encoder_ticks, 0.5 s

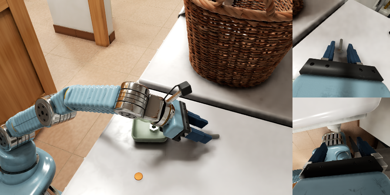R joints -78 13 -70 84 -8 94 8, 425 -203 863, 0 0 -100, 0 -100 0, 94. L joints -12 44 6 26 -54 65 -149, 766 281 949, 76 34 -56, 41 -91 0, 40. Torso joints 250. Camera 786 -151 1489, -28 65 -71, 92 38 -1
1157,2192,1253,3008,1958,3119,2142,94,1909,2550,2114,2342,1437,2787,357,40,250

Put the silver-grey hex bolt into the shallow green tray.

1157,2193,1253,3008,1958,3119,2142,94,1916,2547,2112,2366,1438,2775,367,40,250
